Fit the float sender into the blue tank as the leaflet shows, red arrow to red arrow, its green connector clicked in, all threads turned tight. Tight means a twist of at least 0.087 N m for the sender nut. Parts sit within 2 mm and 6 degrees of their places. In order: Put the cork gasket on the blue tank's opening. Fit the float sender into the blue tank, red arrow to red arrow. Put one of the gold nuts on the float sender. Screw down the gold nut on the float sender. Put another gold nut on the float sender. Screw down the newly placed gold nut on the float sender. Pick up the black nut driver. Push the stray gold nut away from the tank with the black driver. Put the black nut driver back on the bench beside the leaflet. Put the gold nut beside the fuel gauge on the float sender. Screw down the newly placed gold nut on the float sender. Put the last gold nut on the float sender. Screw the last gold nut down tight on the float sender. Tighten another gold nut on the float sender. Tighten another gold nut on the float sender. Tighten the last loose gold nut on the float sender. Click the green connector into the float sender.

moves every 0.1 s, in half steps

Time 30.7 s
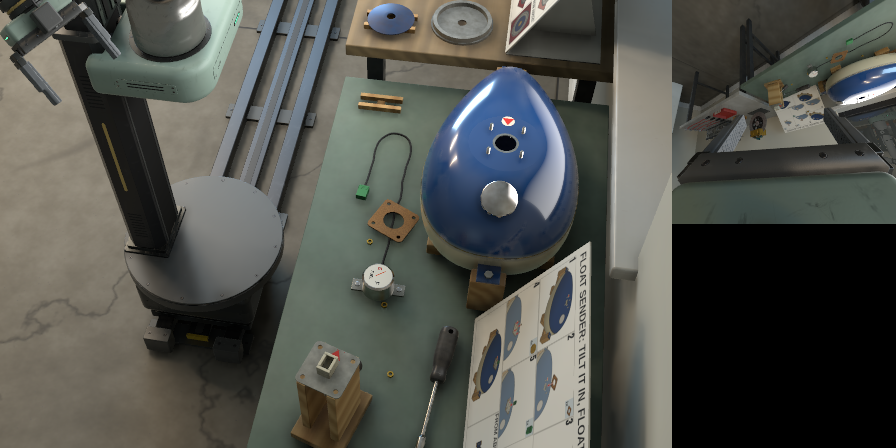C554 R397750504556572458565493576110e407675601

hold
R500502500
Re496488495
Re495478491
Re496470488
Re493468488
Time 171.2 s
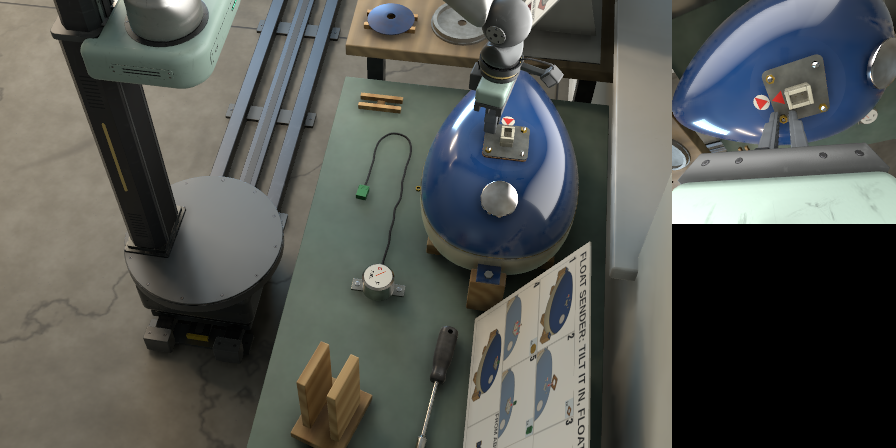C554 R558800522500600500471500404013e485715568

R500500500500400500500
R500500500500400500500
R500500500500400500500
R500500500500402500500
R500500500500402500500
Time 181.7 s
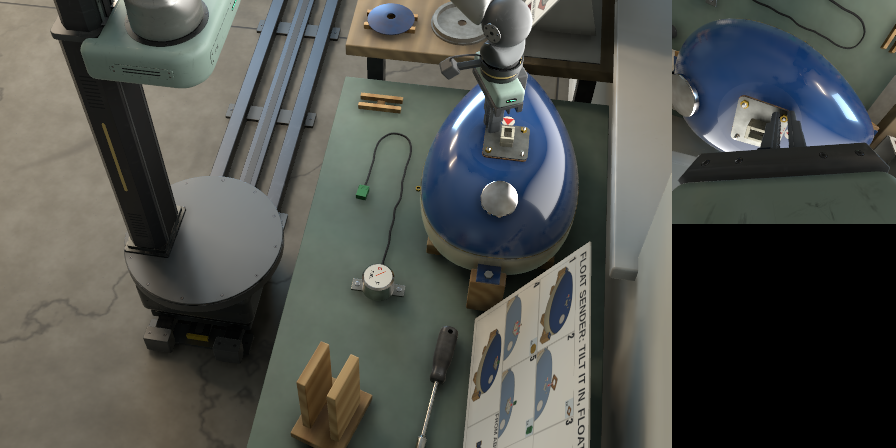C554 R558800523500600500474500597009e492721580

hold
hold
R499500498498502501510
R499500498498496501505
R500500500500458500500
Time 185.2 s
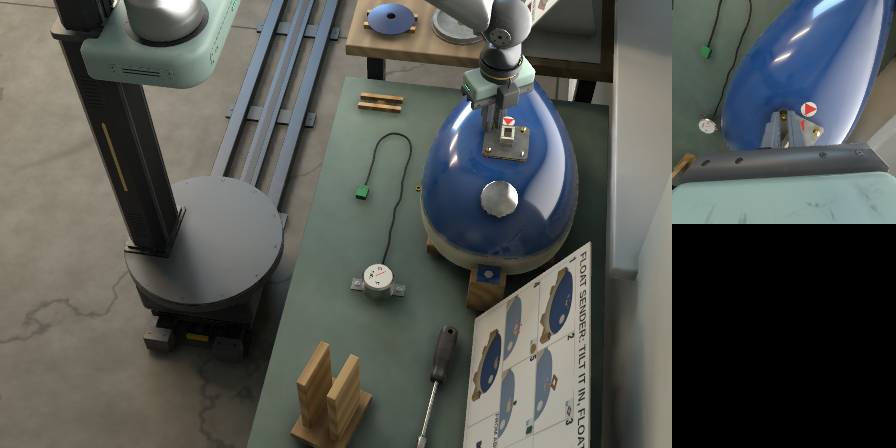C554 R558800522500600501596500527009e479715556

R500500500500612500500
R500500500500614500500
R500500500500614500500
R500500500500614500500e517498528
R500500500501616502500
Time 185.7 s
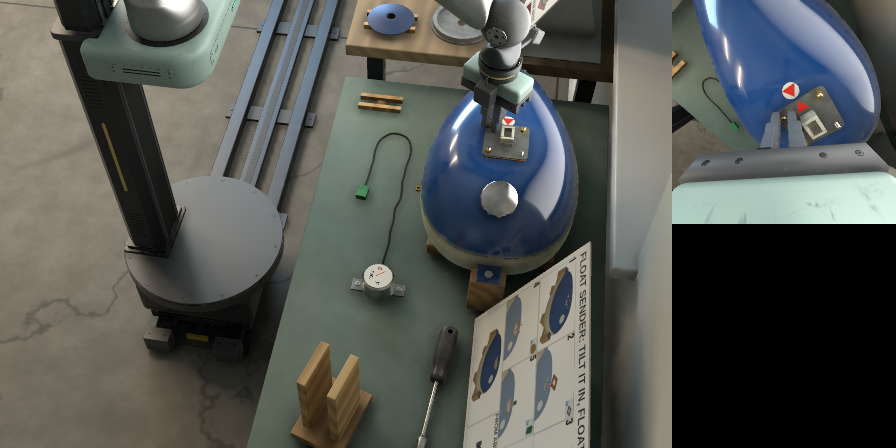C554 R558800522501600500568500427009e482714562

R500500500500616503500
R502500499498614501500
R502500499500614500500
R502500499500616500500
R502500499500614500500
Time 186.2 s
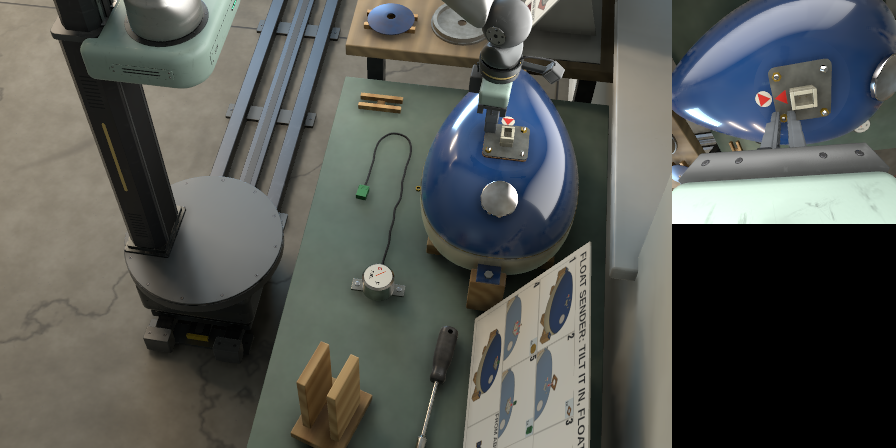C554 R558801523500600501464501407009e485715568

R502500499499614498500
R502500499497614500500
R502500499498614501500
R500500497500616500500
R500500497500616500500
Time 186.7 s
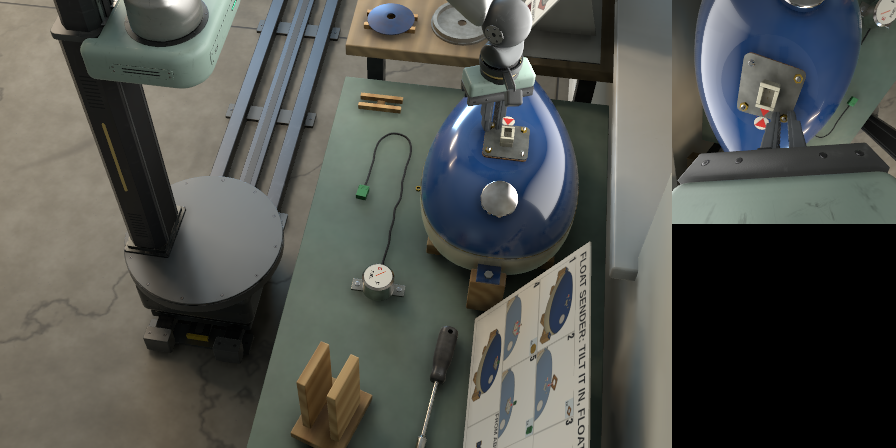C554 R558801523500600501400500490009e488717573

R500500497500614500500
R500500497500614500500e513514523
R500500497498614501500
R499500498498614501500
R499498498497606500500
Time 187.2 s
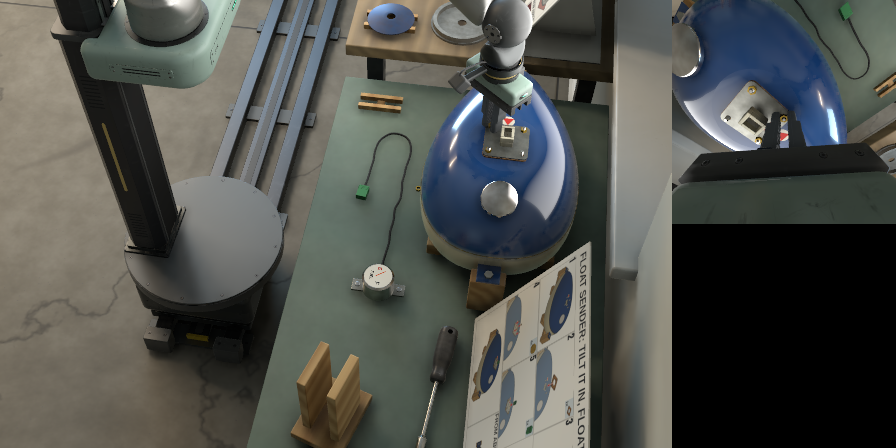C554 R558801523500600501445500584009e491720579

R499498498500588500500
R499498498500552500500
hold
hold
hold
hold
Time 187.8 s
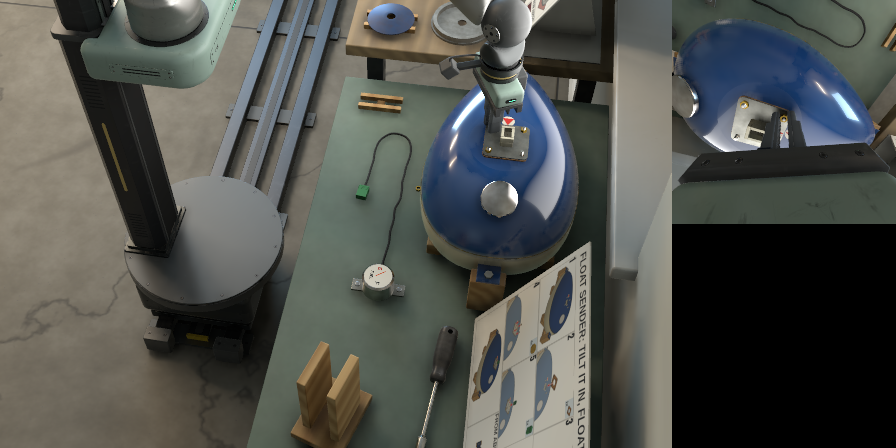C554 R558801523500600500475500597009e492721581

R499498498500504500510
R499498498500498500505
R499500498500458500500
R501502502500414500500
R501500502500394500500
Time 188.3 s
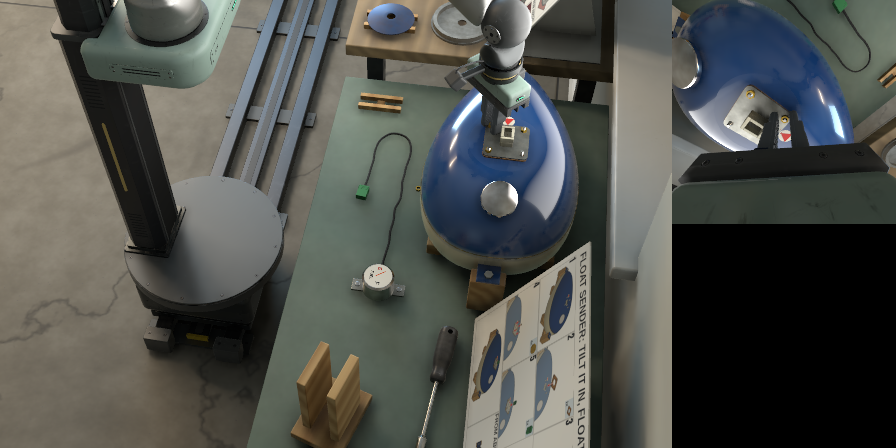C554 R558801522500600500437500578014e491720579

R500500500500388500500
R500500500500384500500
R500500500500384500500
R498500501500386500500
R500500500500386500500e493494488
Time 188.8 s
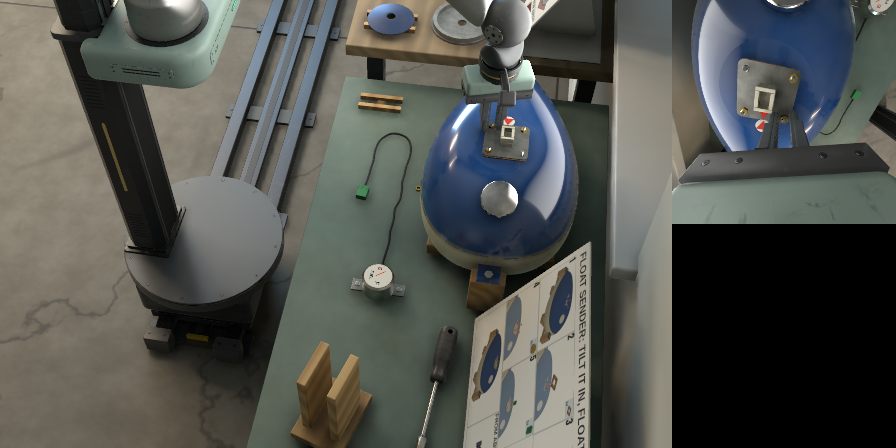C554 R558801522500600500402500479014e488717574

R500500500500384500500
R500500500500384500500
R500500500500386500500
R500500500500386500500
R500500500500386500500
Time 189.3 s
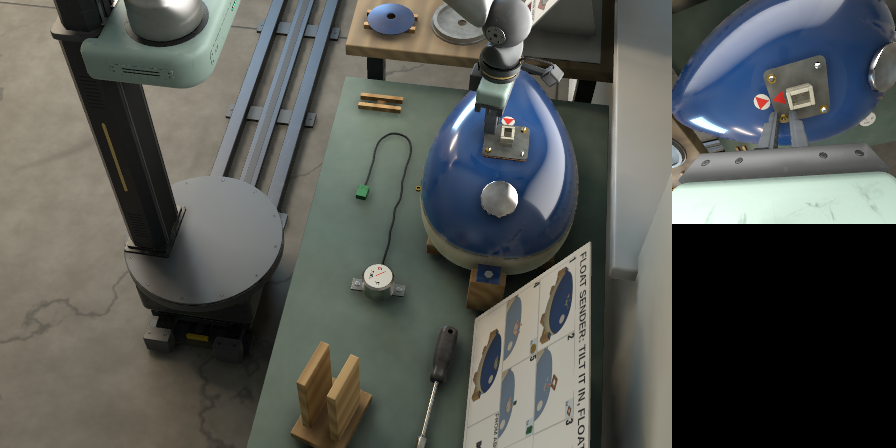C554 R558801522500600500476500403014e485715569

R500500500500386500500
R501500502500384500500
R500500500500384500500
R499500498500386500500
R500500500500386500500
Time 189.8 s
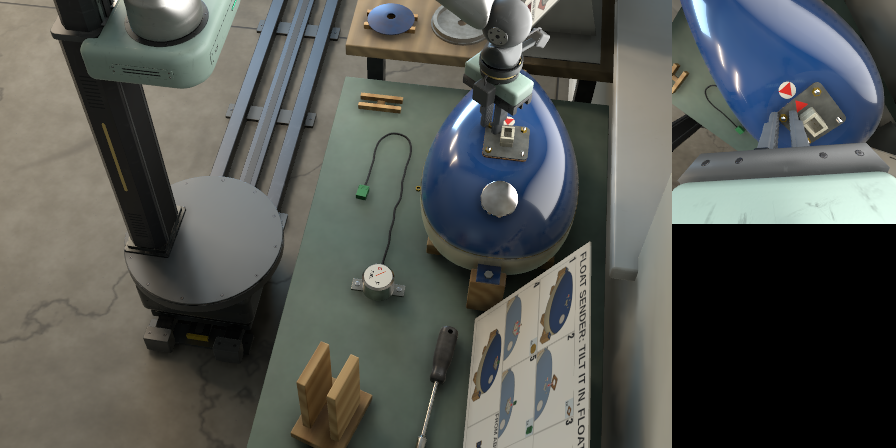C554 R558801522500600500576500435014e482714562

R501500502500386500500
R500500500500386500500
R499500498500386500500
R500500500500388500500
R500500500500398500500
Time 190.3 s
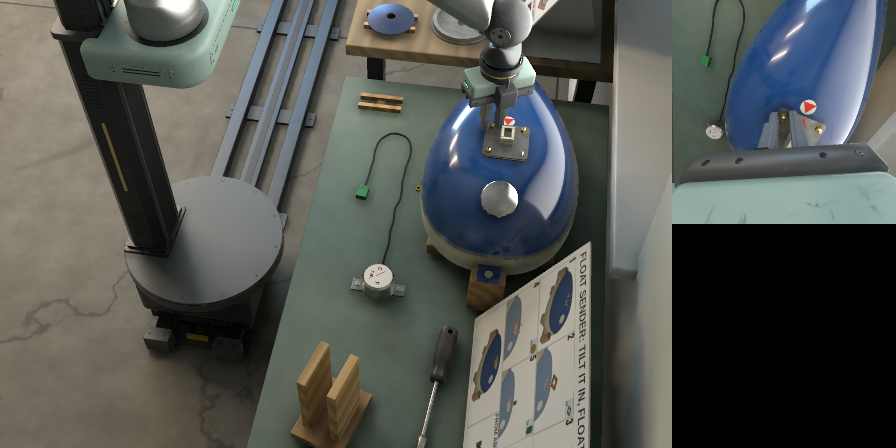C554 R558800522500600500593500537014e479715556

R500500500500414500500e494502489
R500500500502440499500
R500500500502466499494
R500500500500492500500
R498500501498516501500
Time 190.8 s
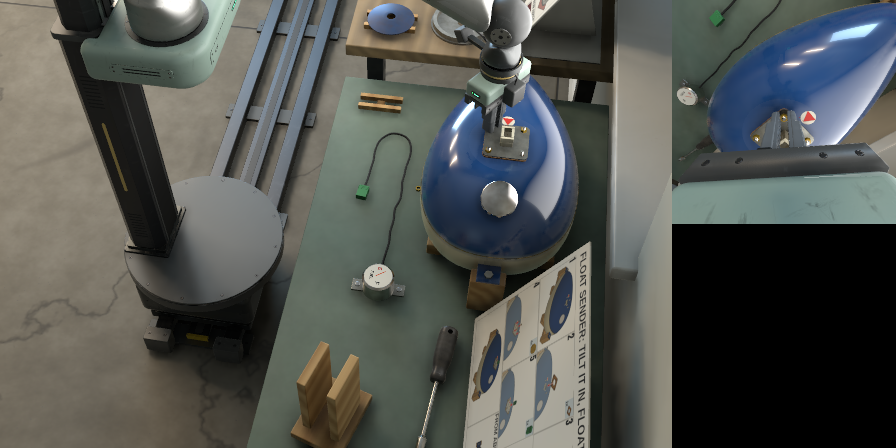C554 R558800522500600500574500567009e478715554

R498500501500554500500
R498500501500588500497
R498500501501606502506
R500500500501612502500
R500500500500614500500
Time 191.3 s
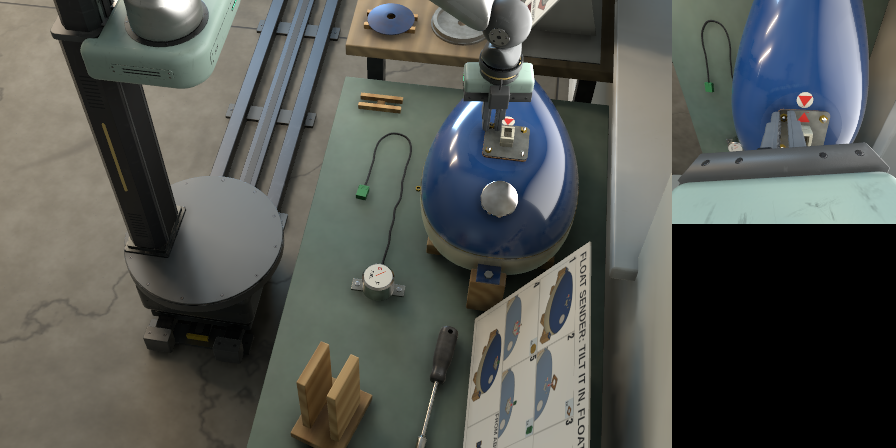C554 R558800522500600500599500485009e480715558

R500500500500616500500
R500500500500616500500
R500500500500614500500
R500500500498614501500
R502500499501614502500
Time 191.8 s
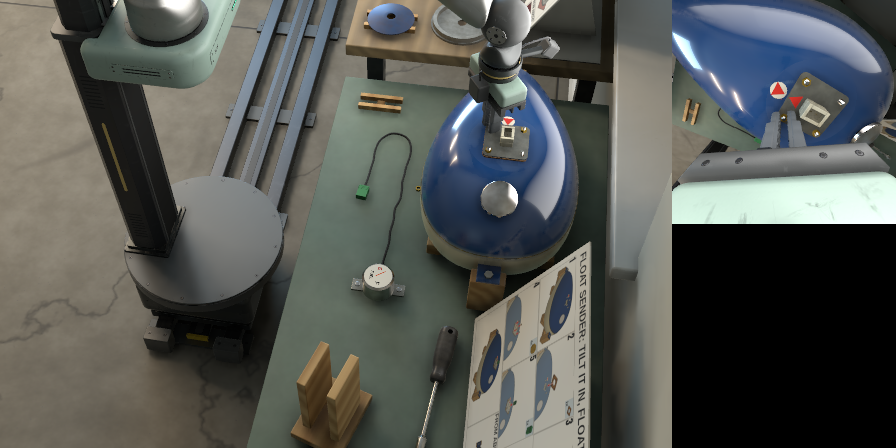C554 R558800522500600500530500405009e483714564

R502500499500614500500
R502500499500616500500e515504529
R502500499500616500500
R502500499498614501500
R502500499498614501500
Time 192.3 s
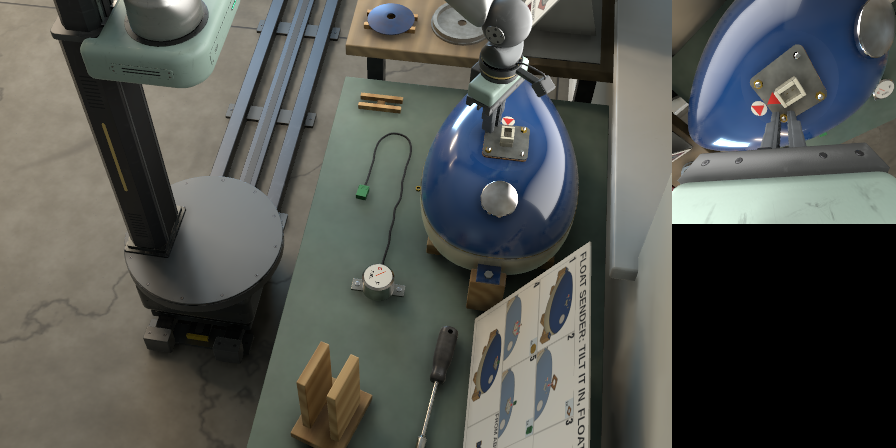C554 R558801523499600500428500431009e487716571

R502500499499614498500
R500500497499614498500
R500500497500614500500
R500500497500614500500
R500500497498614501500
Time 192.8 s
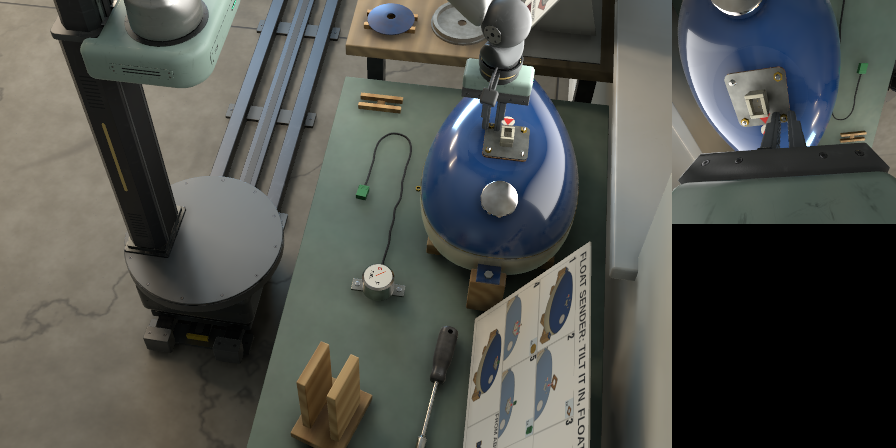C554 R558801523500600501406500533009e489718576

R500500497498616501500
R500500497500614500500
R499500498500604500500
R499500498498588501500
R499500498498552501500
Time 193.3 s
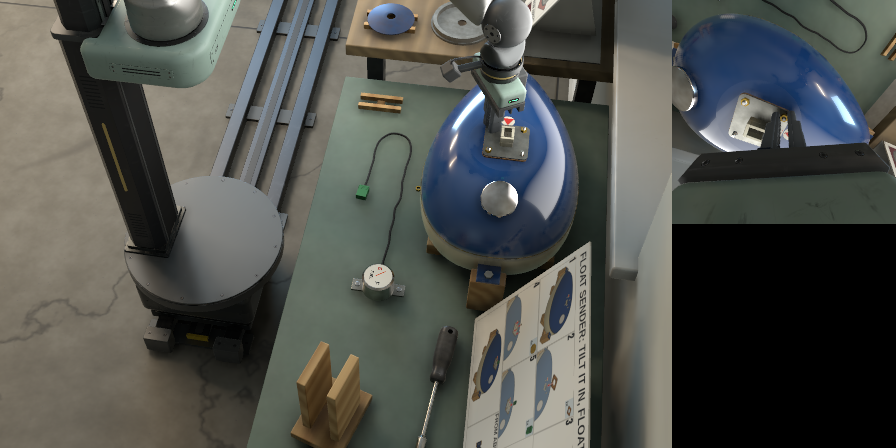C554 R559801523500600500472500596009e492721580

R499500498500518500500
hold
hold
R499500498498502501510
R499500498498496501505
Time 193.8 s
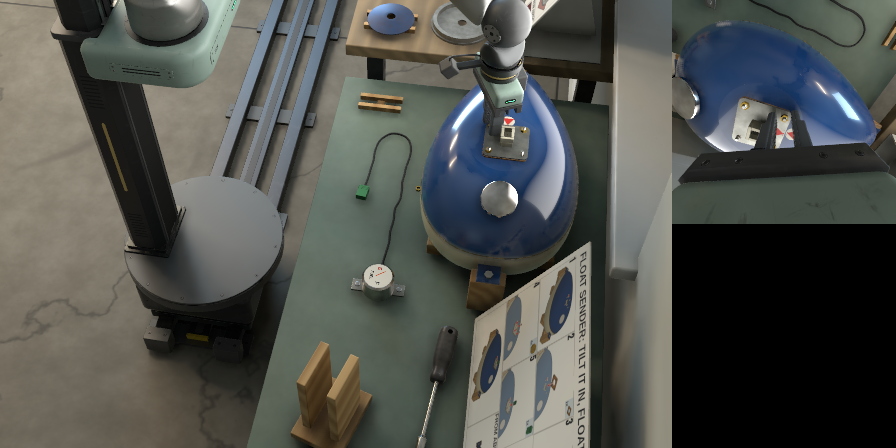C554 R558801522500600500476500597019e492721580

R500500500500458500500e499500498
R500500500500414500500
R500500500500392500500
R500498500500388500500
R500500500500386500500
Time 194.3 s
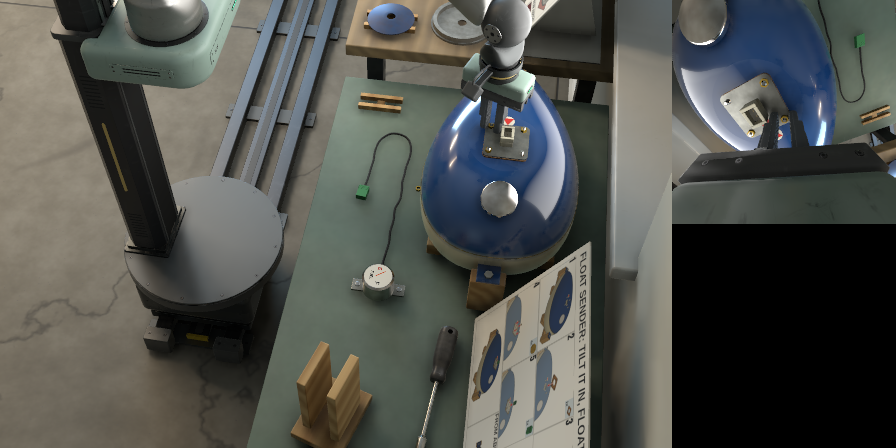C554 R558801522500600500410500544014e490719577

R501500502500384500500
R500500500500386500500
R500500500500386500500
R500500500500384500500
R500500500500384500500e493496485
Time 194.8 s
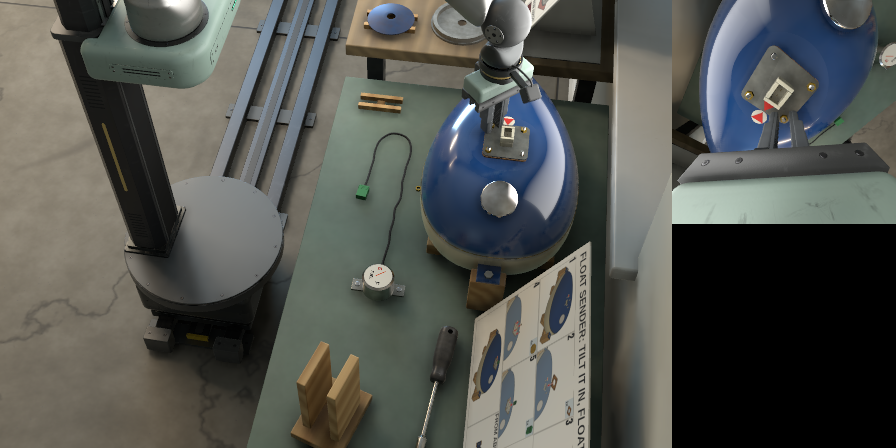C554 R558800522500600500421500438014e487716572

R500500500500386500500
R500500500500386500500
R499500498500386500500
R500500500500386500500
R501500502500386500500
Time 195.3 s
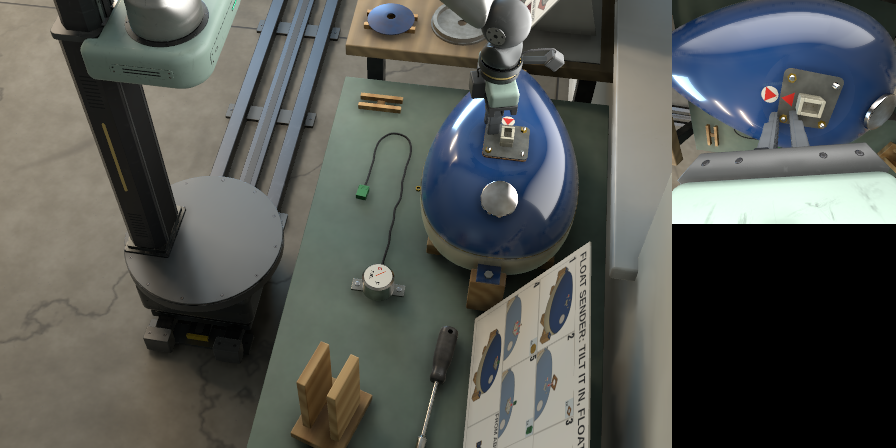C554 R558801522500600500520500402014e484715566

R500498500500386500500
R500500500500386500500
R500500500500386500500
R500500500500384500500
R500500500500386500500
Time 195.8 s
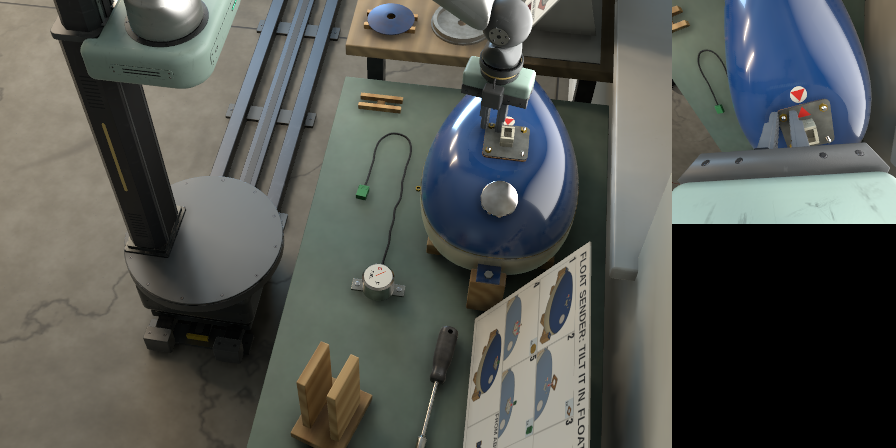C554 R558800522500600500597500474014e481715560

R498500501500386500500
R500500500500388500500
R500500500500398500500
R500502500500414500500
R500500500500440500500
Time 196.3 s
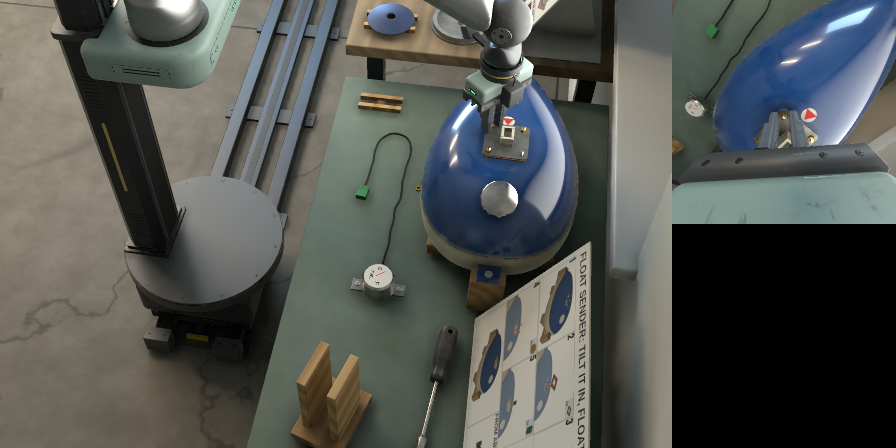C554 R558800522500600500578500563014e478715554

R500500500502466499494
R500500500502492499500
R500502500500516500500
R500502500498554501500
R500502500500588500497e511494524
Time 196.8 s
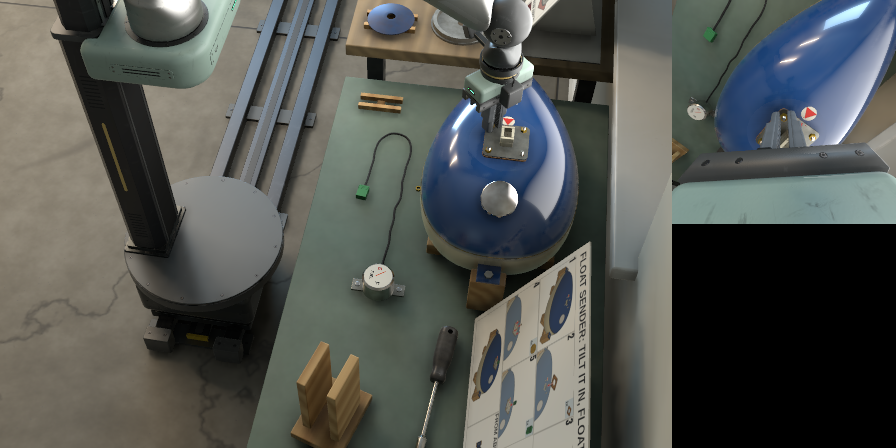C554 R558800522500600500589500546009e478715555

R500502500500606500506
R500502500500612500500
R500502500500614500500
R500502500500614500500
R500502500500614503500
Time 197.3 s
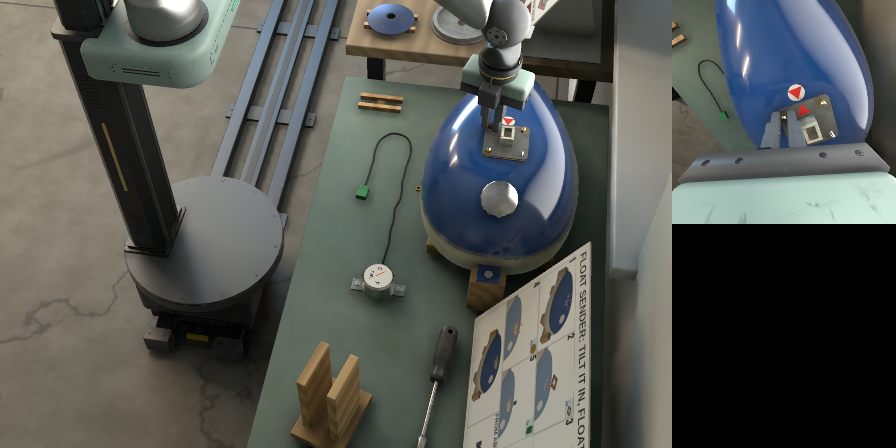C554 R558800522500600500583500444009e481714561

R500500500501614502500
R500500500500616500500
R500500500500616500500
R502500499498614501500
R502500499498614501500
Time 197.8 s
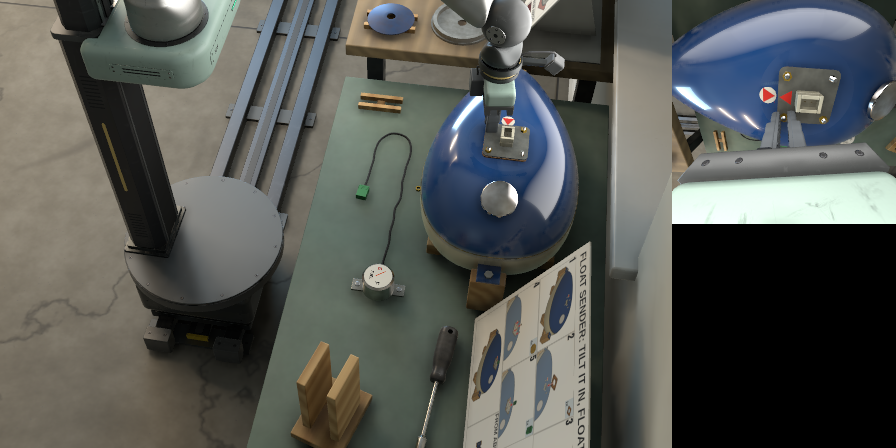C554 R558800523500600500486500401009e484715567

R502500499500616500500
R502500499500614500500
R502500499500614500500
R502500499499614498500
R500500497497614500500e514508527
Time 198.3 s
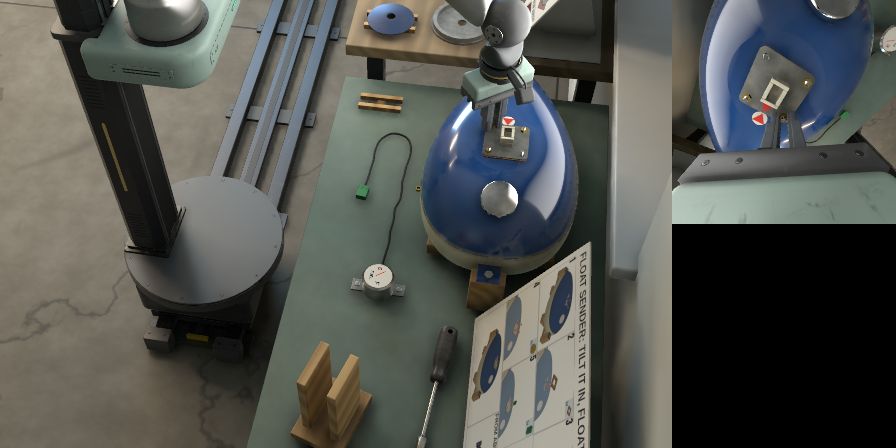C554 R558801523500600500405500468009e487716572

R500500497498614501500
R500500497500614500500
R500500497500616500500
R500500497498616501500
R500500497498612501500
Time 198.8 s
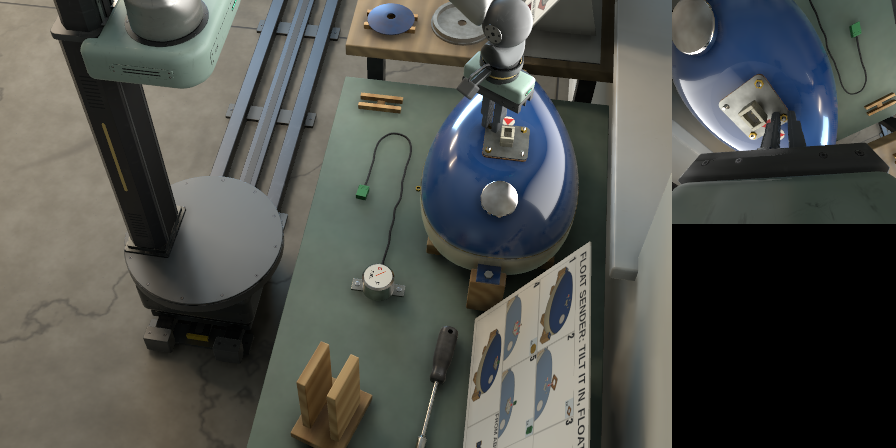C554 R558801523500600501429499571009e491720578

R499500498499604498500
R499500498499590498500
R499500498500552500500
R499500498500516503500
hold
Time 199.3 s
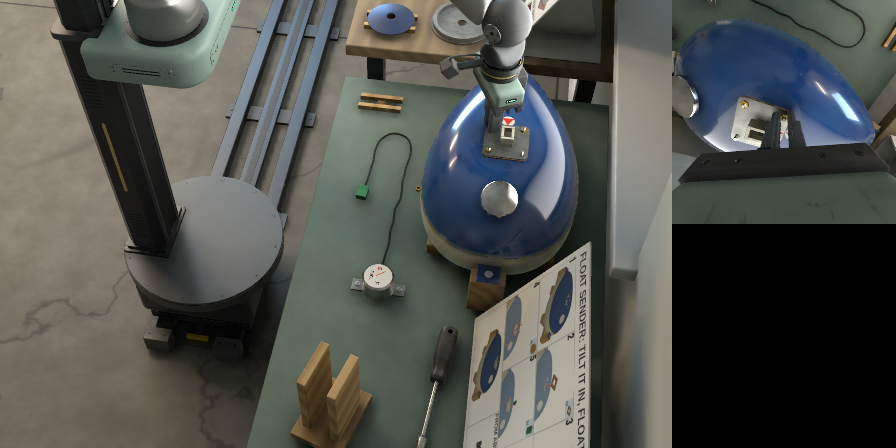C554 R558801523500600500475500597009e492721580

R499500498500500500500
hold
R499500498500500500510
R499500498500500500505
R500498500
